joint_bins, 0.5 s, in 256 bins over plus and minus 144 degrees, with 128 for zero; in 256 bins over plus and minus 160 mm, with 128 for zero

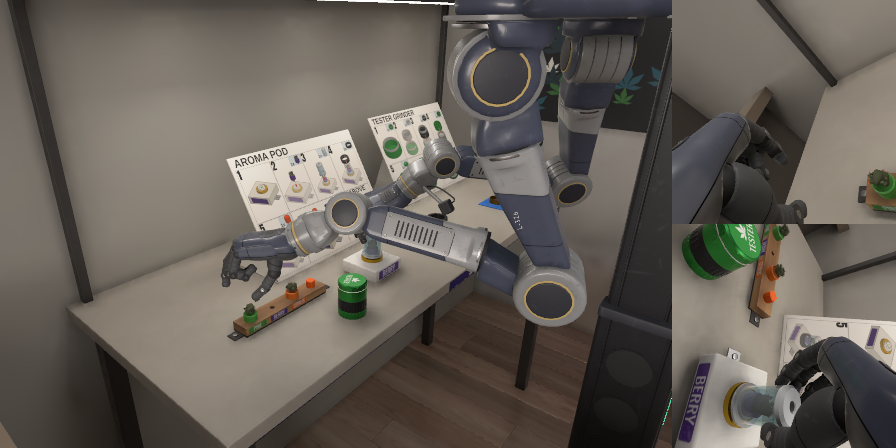R joints 57 22 -102 105 8 -56 -22, 438 -26 91, 42 -20 -88, 43 90 0, 36, tips 16 20 125, 21 71 126, 4 71 125, -12 65 122, -28 67 109. L joints 34 -17 -14 116 155 41 -161, 421 362 131, 29 28 -91, -78 -49 -40, 25, tips 15 -19 124, 15 -75 126, 6 -44 74, -10 -40 66, -21 -39 60. Torso joints 750. Base. Camera -186 794 550, 62 -69 -39, -75 -67 -1

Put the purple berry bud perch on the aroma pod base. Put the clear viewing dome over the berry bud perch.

128 128 127 128 128 129 128 59 127 115 130 129 134 130 128 131 129 128 128 128 128 128 128 128 128 128 128 128 128 128 66 128 128 128 128 128 128 128 128 128 128 128 128 128 128 128 128 128 128 128
